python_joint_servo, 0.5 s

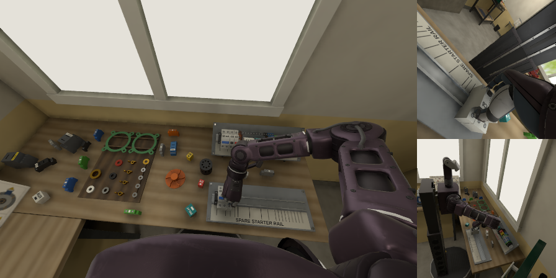R joints 74 33 -116 112 105 -63 -115, 264 -65 75, 0 18 -98, -100 0 0, 29, tips 12 10 104, 13 67 106, 5 38 53, -9 36 47, -18 35 43. Torso joints 714. Base. Camera 122 4 663, 56 5 -83, 8 -100 0
arm.servo_j([1.296, 0.581, -2.033, 1.957, 1.825, -1.100, -2.000])
arm.gripper.move(0.029)
arm.move_thumb(0.012, 0.010, 0.104)
arm.move_index(0.013, 0.067, 0.106)
arm.move_middle(0.005, 0.038, 0.053)
arm.move_ring(-0.009, 0.036, 0.047)
arm.move_little(-0.018, 0.035, 0.043)
torso.move(0.714)
base.move(0.000, 0.000, 0.000)

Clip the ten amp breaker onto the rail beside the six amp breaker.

arm.servo_j([1.382, 0.644, -2.003, 2.029, 1.895, -1.108, -1.938])
arm.gripper.move(0.048)
arm.move_thumb(0.012, -0.002, 0.105)
arm.move_index(0.013, 0.080, 0.106)
arm.move_middle(0.005, 0.037, 0.061)
arm.move_ring(-0.009, 0.034, 0.055)
arm.move_little(-0.018, 0.033, 0.047)
torso.move(0.713)
